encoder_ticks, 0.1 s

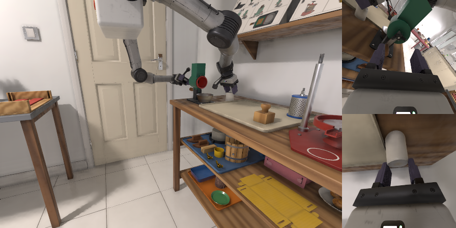R joints 61 15 -94 67 41 -50 -124, 635 -41 812, 49 13 -86, -26 97 0, 42. L joints 6 13 10 80 102 -97 -61, 438 220 864, 8 -100 1, -86 -7 51, 62. Torso joints 407. Base. Camera -23 -861 953, 29 91 -29, 95 -30 0
2745,2218,981,2812,2515,1485,637,42,2113,2192,2158,2956,3207,948,1349,62,407,0,0,2048

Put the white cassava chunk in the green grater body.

2747,2220,982,2817,2516,1482,638,32,2112,2192,2158,2956,3207,948,1349,62,407,0,0,2048
